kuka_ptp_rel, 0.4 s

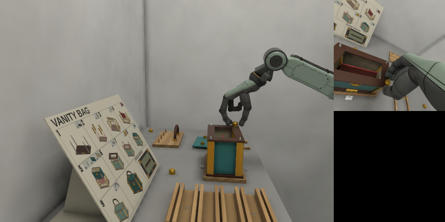R joints -2 16 100 -13 -81 20, 673 -13 156, 0 0 -100, 94 -35 0, 28, tips 20 32 148, 30 79 150, 8 80 150, -13 48 80. Torso joints 758. Base. Camera 746 968 373, 19 -97 -18, -98 -19 -1

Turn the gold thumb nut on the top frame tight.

PTP_REL {A1 7.76, A2 1.38, A3 -1.92, A4 22.92, A5 0.48, A6 -34.79}
